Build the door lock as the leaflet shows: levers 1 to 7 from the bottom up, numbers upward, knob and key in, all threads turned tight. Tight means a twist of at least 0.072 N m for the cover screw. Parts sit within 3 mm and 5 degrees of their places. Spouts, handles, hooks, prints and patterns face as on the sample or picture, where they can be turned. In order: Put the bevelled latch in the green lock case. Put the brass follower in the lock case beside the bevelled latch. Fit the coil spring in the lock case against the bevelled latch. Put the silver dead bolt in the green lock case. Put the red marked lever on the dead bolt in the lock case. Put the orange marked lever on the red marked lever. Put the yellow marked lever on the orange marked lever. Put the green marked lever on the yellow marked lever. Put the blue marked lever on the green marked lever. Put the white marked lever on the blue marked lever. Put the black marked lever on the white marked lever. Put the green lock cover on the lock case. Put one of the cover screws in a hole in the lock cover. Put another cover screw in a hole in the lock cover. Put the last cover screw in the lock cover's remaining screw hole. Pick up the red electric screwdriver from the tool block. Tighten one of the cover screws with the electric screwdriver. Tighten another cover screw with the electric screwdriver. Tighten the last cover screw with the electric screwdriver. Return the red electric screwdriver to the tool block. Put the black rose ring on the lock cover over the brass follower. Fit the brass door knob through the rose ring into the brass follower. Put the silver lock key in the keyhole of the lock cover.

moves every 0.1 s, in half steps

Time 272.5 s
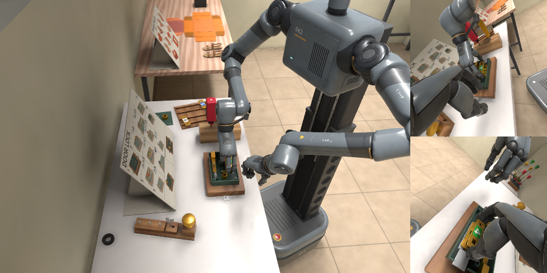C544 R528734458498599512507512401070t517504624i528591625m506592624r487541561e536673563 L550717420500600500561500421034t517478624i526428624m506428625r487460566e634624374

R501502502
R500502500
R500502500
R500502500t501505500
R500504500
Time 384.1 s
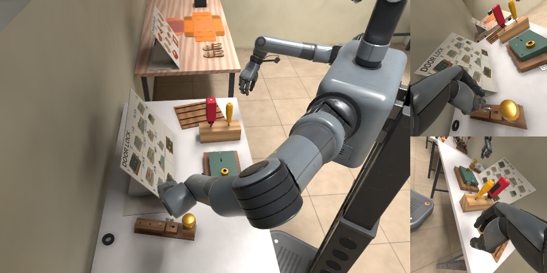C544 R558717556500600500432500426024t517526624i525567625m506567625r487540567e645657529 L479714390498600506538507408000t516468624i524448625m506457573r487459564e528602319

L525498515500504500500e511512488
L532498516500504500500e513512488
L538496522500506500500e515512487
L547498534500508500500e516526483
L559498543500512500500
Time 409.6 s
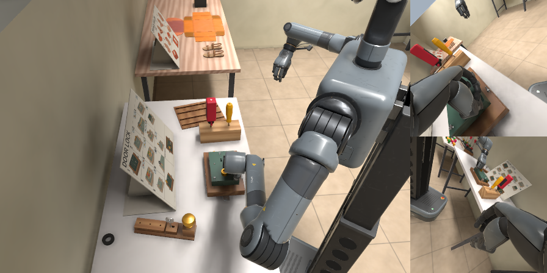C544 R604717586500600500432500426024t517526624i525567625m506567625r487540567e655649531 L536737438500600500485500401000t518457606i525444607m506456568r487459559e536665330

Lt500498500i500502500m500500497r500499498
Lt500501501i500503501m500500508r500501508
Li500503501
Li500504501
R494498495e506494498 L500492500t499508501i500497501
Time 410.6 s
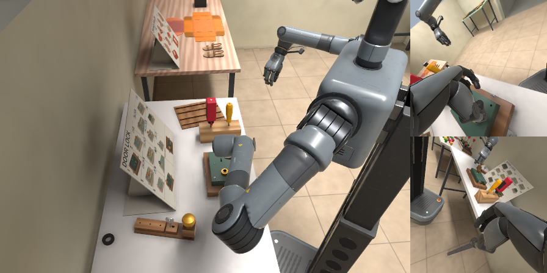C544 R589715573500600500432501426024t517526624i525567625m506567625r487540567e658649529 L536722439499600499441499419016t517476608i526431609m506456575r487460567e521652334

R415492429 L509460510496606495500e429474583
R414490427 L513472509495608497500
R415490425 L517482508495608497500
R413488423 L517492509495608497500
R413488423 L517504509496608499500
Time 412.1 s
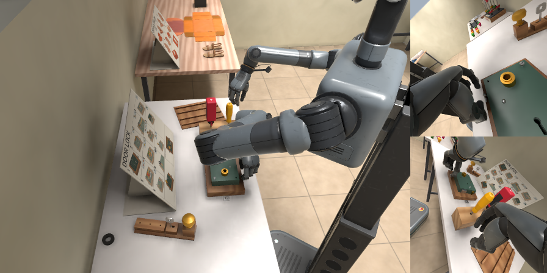C544 R545717535500600500432500426024t517526624i525567625m506567625r487540567e642661527 L542739442493600500477499597016t517476608i526431609m506456575r487460567e509653397

R502500499
hold
hold
L500500500500498500500
L498506501500492500500
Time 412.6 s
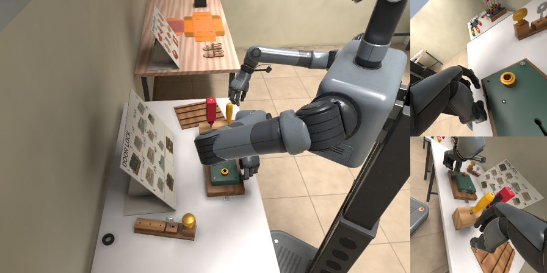C544 R545717536500600500432500426024t517526624i525567625m506567625r487540567e642661527 L542739442493600500475498597016t517476608i526431609m506456575r487460567e509653396

L498514499502488499500
L498520499502492499500
L498524499500496500500
L502524499
L502522499
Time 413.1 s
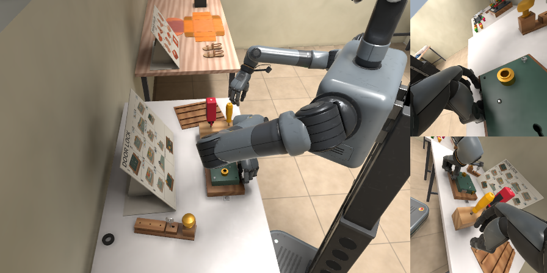C544 R545717536500600500432500426024t517526624i525567625m506567625r487540567e642661527 L542745442493600500470498595016t517476608i526431609m506456575r487460567e510656396

L500514500
hold
hold
hold
Lt500497500i500502500
Lt500495500i500505500
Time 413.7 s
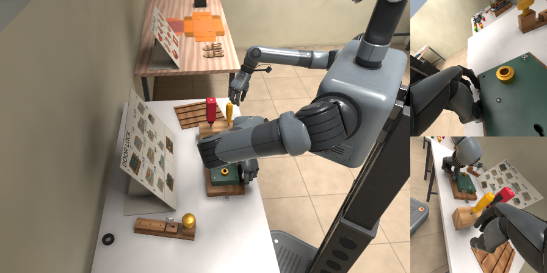C544 R545717535500600500432500426024t517526624i525567625m506567625r487540567e642661527 L542746442493600500470498595015t517475608i526432609m506456575r487460567e511657396

hold
Li500504500
Lt500498500i500504500
Li500504500
Lt500498500i500504501
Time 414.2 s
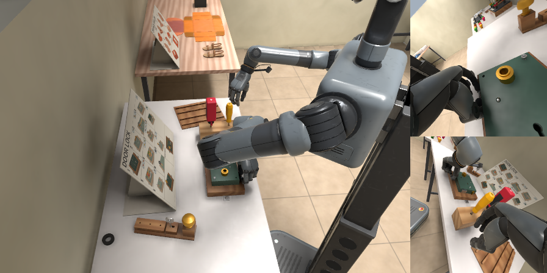C544 R545717535500600500432500426024t517526624i525567625m506567625r487540567e642661527 L542746442493600500470498595007t517471607i525439608m506456575r487460567e511657396

Lt500497500i500504500
Lt500500499i500501500r500500499
Lt501498499i500502499m500500497r500500497
hold
Lt501496499i500503499m500500497r500500497
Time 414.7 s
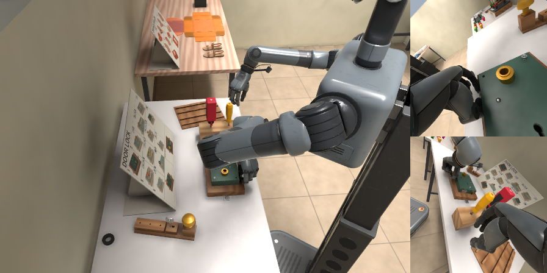C544 R545717535500600500432500426024t517526624i525567625m506567625r487540567e642661527 L542746442493600500470498595006t517471607i525440608m506456572r487460564e511657396

Lm500500497r500500497
Lm500500497r500500497
Lm500500497r500500497
L500500500
L500492500m500500497r500499498
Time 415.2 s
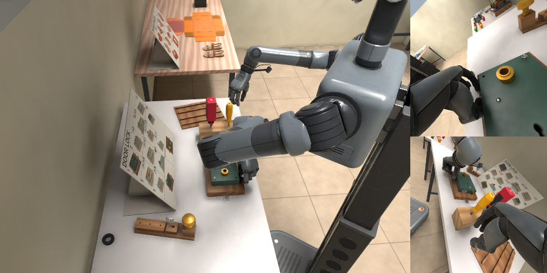C544 R545717535500600500432500426024t517526624i525567625m506567625r487540567e642661527 L542746442493600500470498595006t517470607i525440609m506456569r487460560e511657396

L498484501
L498476501t500498499m500500498r500499499
L500472500i500502499r500499500
L502466499m500500501r500500501
L500458500500498500500m500500502
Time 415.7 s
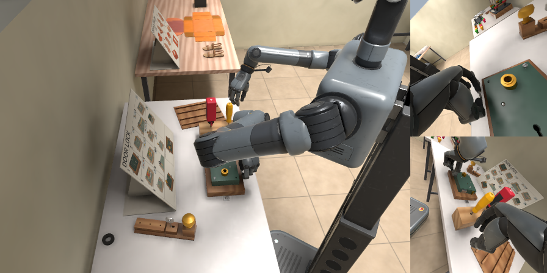C544 R545717536500600500432500426024t517526624i525567625m506567625r487540567e642661527 L542738442493600500470498595006t517470607i525440608m506456567r487459560e509654395

L497448503500484500500r500500501
L493442506500464500500
L488456508500436500500
L482474511499412498500
L477486515499400498500e492500444
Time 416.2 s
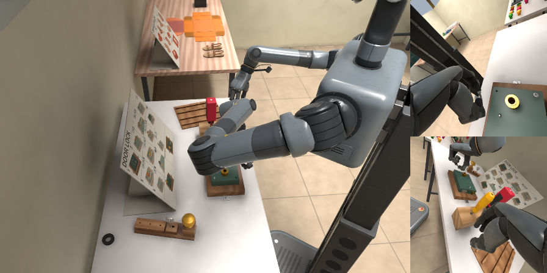C544 R545717536500600500432500426024t517526624i525567625m506567625r487540567e642661527 L539726445494600496423498564006t517470607i525440608m506456568r487459560e505651386

L474490518500398500500t501496499i500503499e493498440
L471492521500400500500m500500499r500500499e498500436
L468492526502398499500i500504499m500500498e501500433
L463494530502398499500r500499498
L457498531502398499500i500504498m500500498
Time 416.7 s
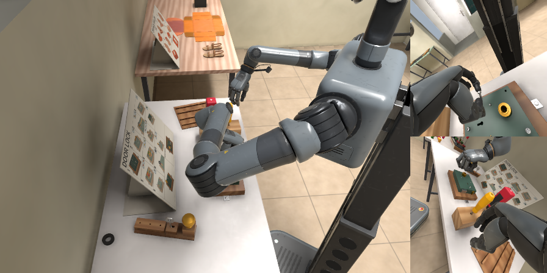C544 R545717535500600500432500426024t517526624i525567625m506567625r487540567e642661527 L530724452499600492404497473006t517470608i525441609m506456566r487458559e505651369

L451500533502398499500
L450500536502398499500
L450502536502398499500
R500500500 L454502534501398502500
L459504531501398502500
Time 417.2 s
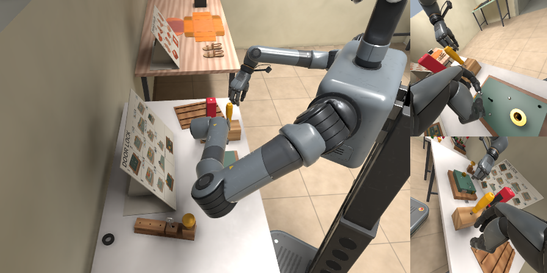C544 R545717535500600500432500426024t517526624i525567625m506567625r487540567e642661527 L517724461506600494469497405006t517471608i525441609m506456565r487458558e509653356

L464506527502398501500
L471508523502398501500e571586485
L477510519501400504500e585598504
L480512516501398504500
L484514515501398504500
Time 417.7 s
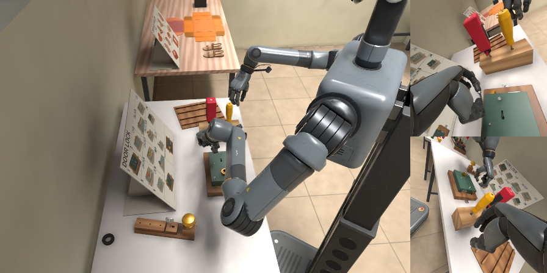C544 R545717535500600500432500426024t517526624i525567625m506567625r487540567e642661527 L510727467508600503560498420006t517471608i525441609m506456565r487458558e527674355

L487520512499410502500
L490526509499428502500
L495532506499458502500
L499532502
L502520499501498502500i500503499
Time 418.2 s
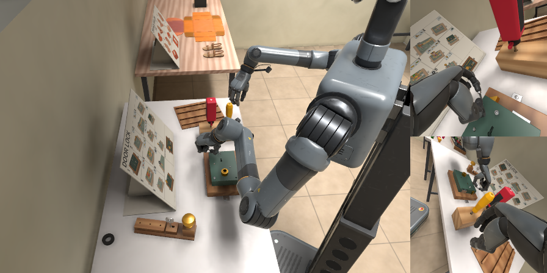C544 R545717536500600500432500426024t517526624i525567625m506567625r487540567e642661527 L507734469505600505589498454006t517471608i525441609m506456565r487458558e540685365

L502508499t501497499i500502499m500500501r500500501
Lm500500502r500501501
Lr500501502
Lm500500502
hold
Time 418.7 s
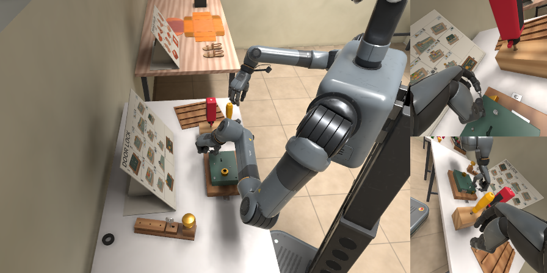C544 R545717536500600500432500426024t517526624i525567625m506567625r487540567e642661527 L508734469505600506589498454006t517471608i525441609m506456568r487459560e541685365

L501502502497502497500e489494505
L499506504491508490500
L497508505488510487500
L498508507487508485500
L500506506488508487500
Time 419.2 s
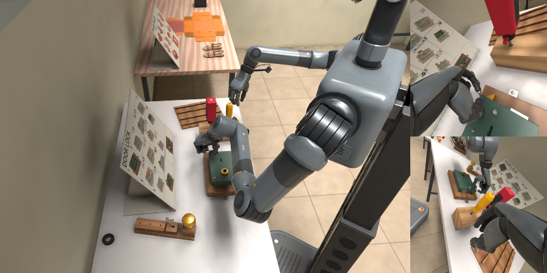C544 R545717536500600500432500426024t517526624i525567625m506567625r487540567e642661527 L508736470515599496585485449006t517471608i525441609m506456568r487459560e537683369

L501506504491508490500
L499504502493506492500
L498504501494502495500
L498500501498502499500
hold
